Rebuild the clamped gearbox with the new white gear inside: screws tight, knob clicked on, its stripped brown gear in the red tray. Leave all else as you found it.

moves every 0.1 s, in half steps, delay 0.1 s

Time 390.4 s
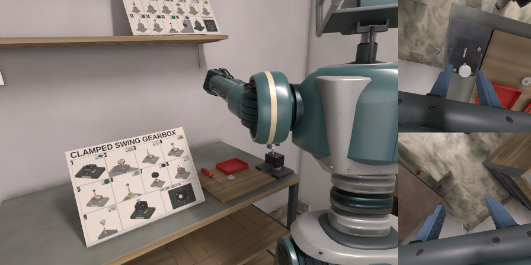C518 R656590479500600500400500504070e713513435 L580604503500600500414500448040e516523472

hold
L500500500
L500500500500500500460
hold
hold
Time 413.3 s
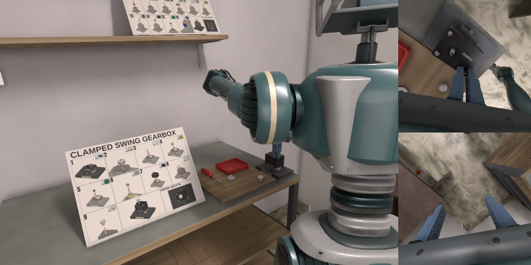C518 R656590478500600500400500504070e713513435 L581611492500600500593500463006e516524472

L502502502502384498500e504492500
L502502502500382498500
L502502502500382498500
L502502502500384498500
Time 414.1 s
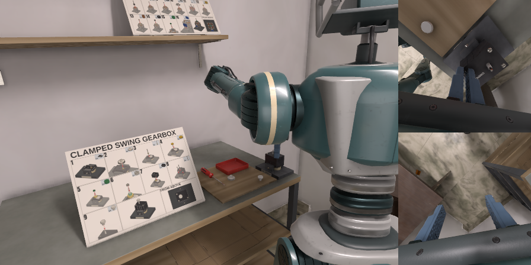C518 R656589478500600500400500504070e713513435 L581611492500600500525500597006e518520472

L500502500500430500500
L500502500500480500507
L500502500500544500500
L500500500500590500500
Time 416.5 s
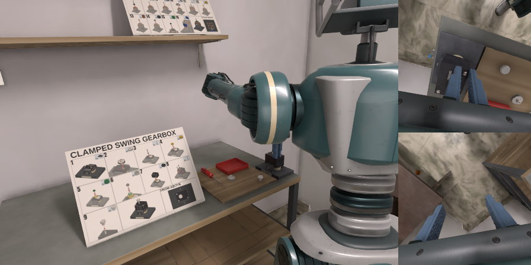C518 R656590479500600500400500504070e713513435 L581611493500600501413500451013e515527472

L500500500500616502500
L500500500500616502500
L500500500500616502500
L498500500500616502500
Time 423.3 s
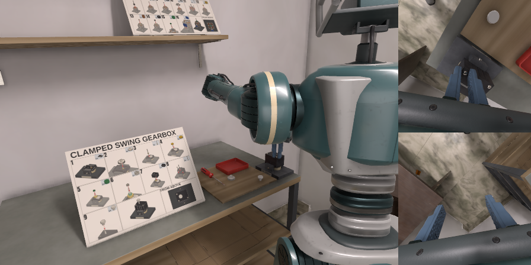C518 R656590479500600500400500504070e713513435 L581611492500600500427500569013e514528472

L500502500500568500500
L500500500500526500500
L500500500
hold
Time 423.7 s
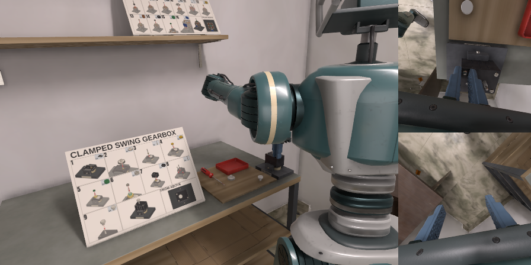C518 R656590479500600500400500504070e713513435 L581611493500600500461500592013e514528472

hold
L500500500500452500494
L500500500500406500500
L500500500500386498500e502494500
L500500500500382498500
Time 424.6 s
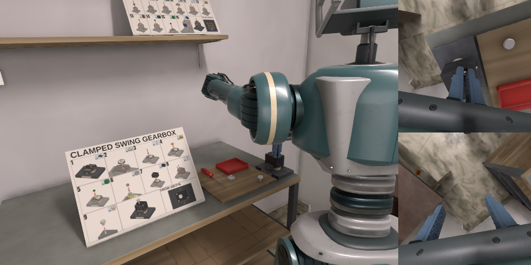C518 R656589479500600500400500504070e713513435 L581611493500600501401500488006e514527472

L502500498498384498500
L502500498500384498500
L502500500500384498500e502494500
L502500500500384498500
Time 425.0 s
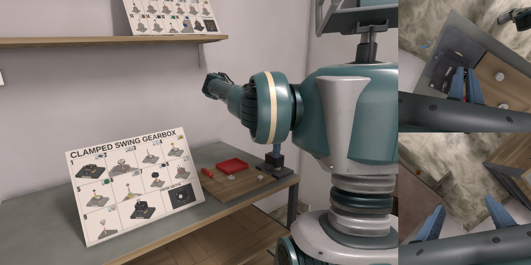C518 R656590479500600500400500504070e713513435 L581611493500600500452500412006e515526472

L504500500500386498500
L504500500500384498500
L504500500502382498500e502492500
L504500500502384498500
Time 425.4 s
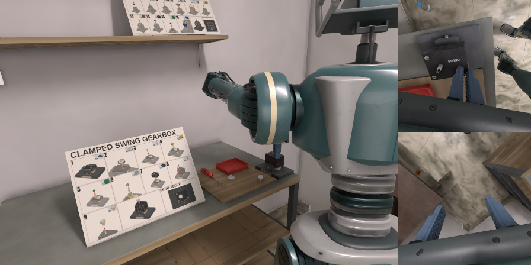C518 R656589479500600500400500504070e713513435 L581611492499600500533501406006e515525472

L504500500500382496507
L502500502500384496500e502494500
L502500502500382498500
L502500502500382498500
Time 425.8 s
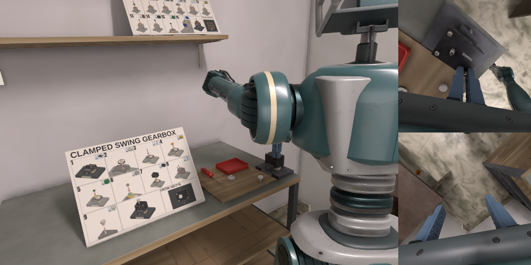C518 R656589478500600500400500504070e713513435 L581611492500600500593500463006e516524472

L502500502502384498500
L502500502502384498500e506488500
L502500502500384498500
L502500502500384498500
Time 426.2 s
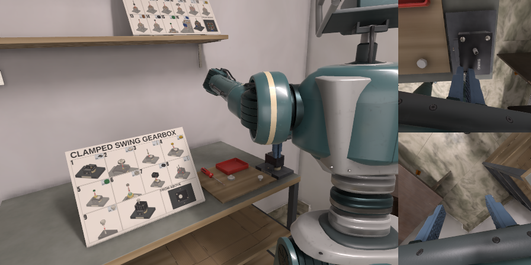C518 R656590478500600500400500504070e713513435 L581611492500600501593500536006e516523472

L502500502500384498500
L502500502500384498500
L500500502500384498500e506488500
L500500500500390498500
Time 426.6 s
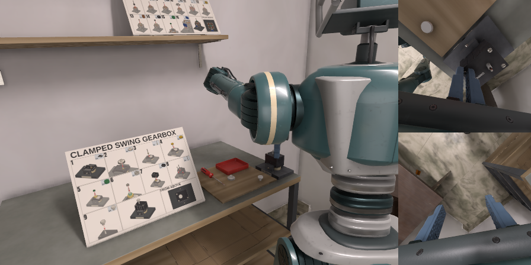C518 R656589478500600500400500504070e713513435 L581611492500600500535499594006e517522472

L500500500500430500500
L500500500500480500510
L500500500500542500507
L500502500500590500500
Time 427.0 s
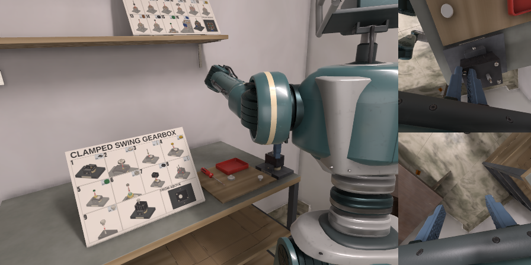C518 R656590479500600500400500504070e713513435 L581611492500600501507499600016e518520472

L500502500500614502500
L500500500500618502500
L500500500500618502500e498504500
L500500500500616502500
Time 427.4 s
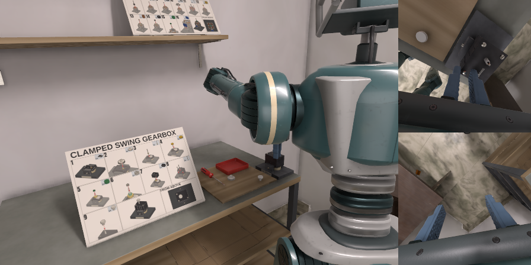C518 R656590479500600500400500504070e713513435 L581611492500600500579500561013e517522472

L500500502500616502500
L500500500500618502500
L500500500500618500500
L500500500500618500500e500500500
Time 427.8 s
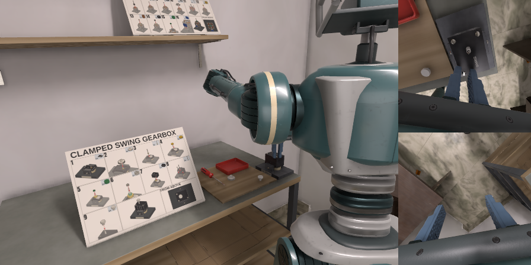C518 R656590479500600500400500504070e713513435 L581611492500600500598500481013e516524472

L500500500500618502500
L500500500502618502500
L500502500500618500500
L500500500500616500500
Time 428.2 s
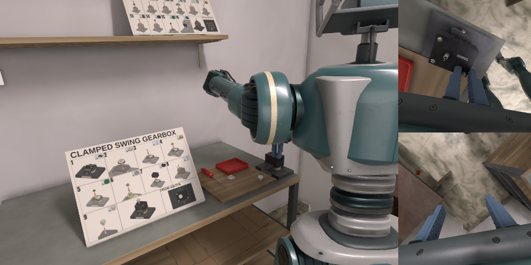C518 R656590479500600500400500504070e713513435 L581611492500600501550500414013e515525472

L500500500500618502500
L500500502500616502500
L500500500500618502500e500500500
L498500500500616502500
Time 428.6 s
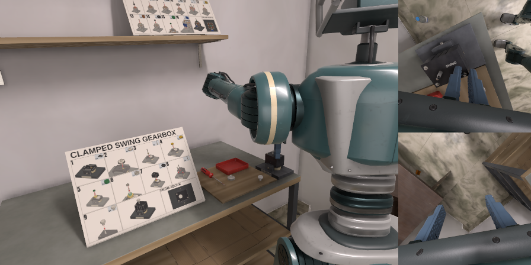C518 R656590479500600500400500504070e713513435 L581611493500600500468500405013e515526472

L500500500500618502500
L500500500500618500500
L500500500500618500500e500500500
L500500500500618502500
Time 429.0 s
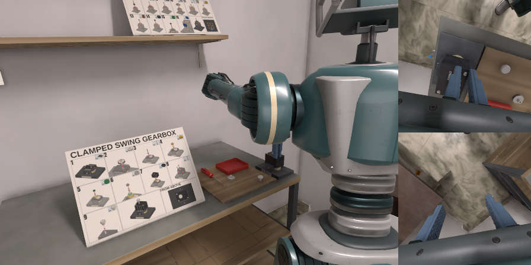C518 R656590479500600500400500504070e713513435 L581611492501600501407501462013e514527472

L500500500500616502500
L500502500500616502500
L500500500500618502500
L500500500500610502500
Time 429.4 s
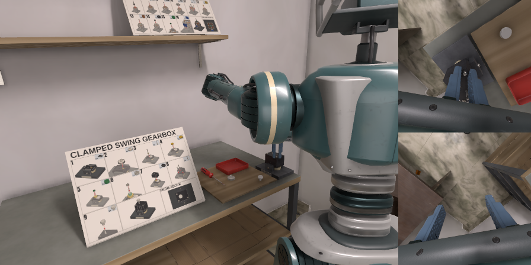C518 R656590479500600500400500504070e713513435 L581611493500600501406500535013e514527472

L500500500500570500500
L500500500500526500500
hold
hold
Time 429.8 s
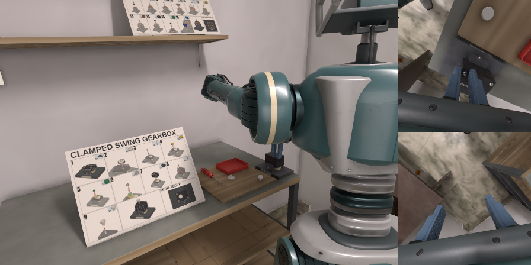C518 R656590479500600500400500504070e713513435 L581611492500600501429500570013e514528472

hold
L500500500500450500494e502492500
L500500500500402498500
L500500500500378498500
L502500500500378498497e506496502
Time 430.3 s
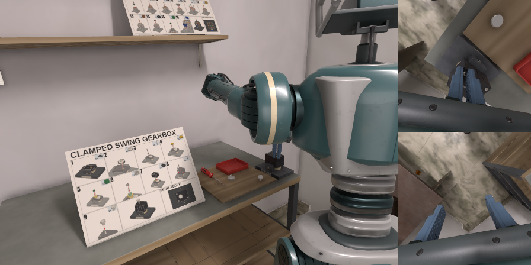C518 R656590479500600500400500504070e713513435 L581611493500600501409500542007e514527472

L502500500500378498500
L502500500500378498500
L502500500500378498500e502496500
L502500500500376498500
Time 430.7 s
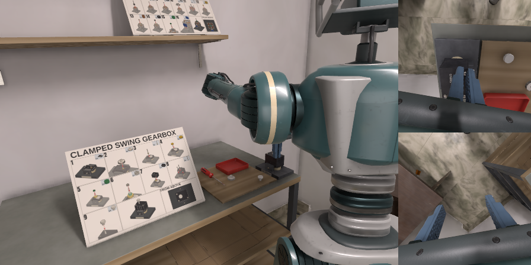C518 R656590479500600500400500504070e713513435 L581611493500600501416500446006e515526472

L502500500500380498500
L502500500500380496500
L502500500500378496500e502492500
L502500500500376498500
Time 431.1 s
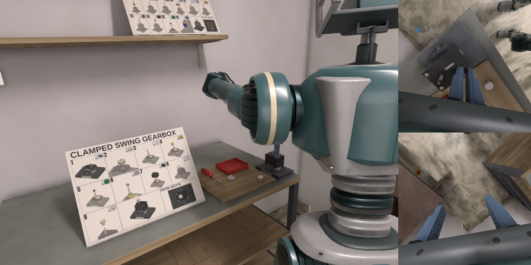C518 R656589479500600500400500504070e713513435 L581611492500600500477500403006e515526472

L502500500500378498500
L502500500500378498500
L502500500500378498500
L502500500500378498500e504490500
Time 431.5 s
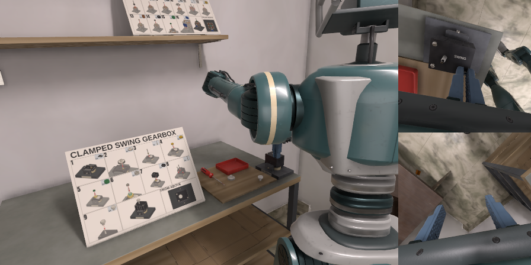C518 R656590479500600500400500504070e713513435 L581611492500600500569500428006e515525472

L502500502500376498500
L502498502500378498500
L502498500500378500500
L502496500500378500500
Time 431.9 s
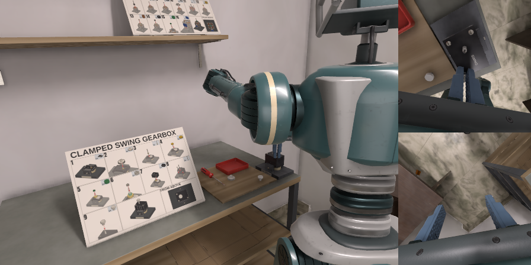C518 R656590478500600500400500504070e713513435 L581611492500600500600500509006e516523472

L500496500500378498500e504490500
L500498500500386498500
L500498500500428500500
L500500502500472500500
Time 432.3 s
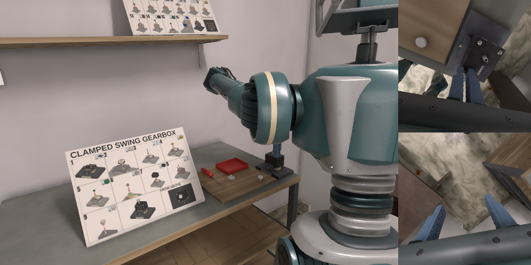C518 R656589478500600500400500504070e713513435 L581610492500600500561500579006e517521472

hold
L500500500
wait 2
L500502500
L500504500500500500507
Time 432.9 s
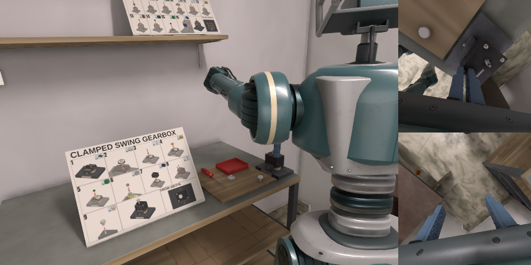C518 R656590479500600500400500504070e713513435 L581610492500600500557500582006e517522472

hold
L500502500
hold
L500498500
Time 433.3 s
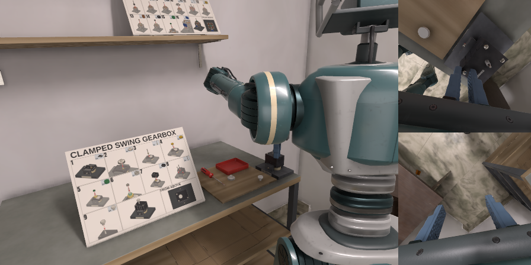C518 R656590479500600500400500504070e713513435 L581611492500600500557500582013e517522472

L498478502500502500500
L496462506500512500500
L496468506500550500500
L496486506500592500500
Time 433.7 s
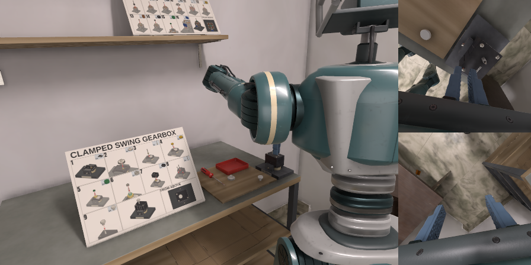C518 R656589478500600500400500504070e713513435 L580605493500600500568500573013e515520471

L495496508500614502500e494502498
L495498510502620502500
L495498510500620502500
L493500511500618502500
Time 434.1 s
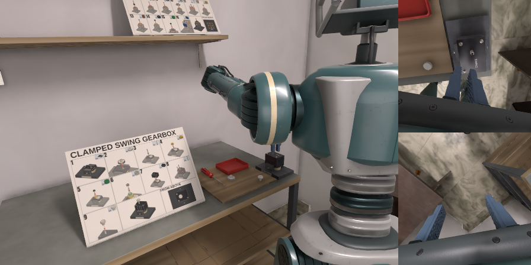C518 R656590478500600500400500504070e713513435 L579605495500600500600500497013e514521471

L493500511500618500500
L495500510500620500500
L493500511500618502500e498504500
L493500511500618502500e498504500
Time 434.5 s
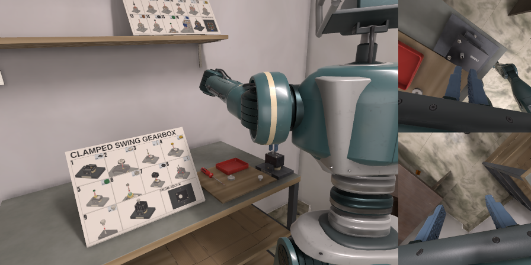C518 R656589479500600500400500504070e713513435 L578605497500600500571500429013e513523471

L495500512500620502500e498506500
L495500512500620500500e494506498
L493500511500620500500
L493500511500620502500
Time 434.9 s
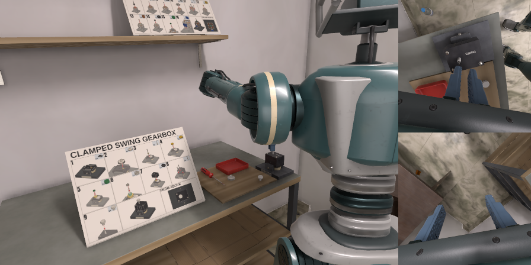C518 R656590479500600500400500504070e713513435 L577605500500600500482500402013e512525470

L493500511500620502500
L495500510500620500500
L495502510500618500500
L493502511500620502500e500500500
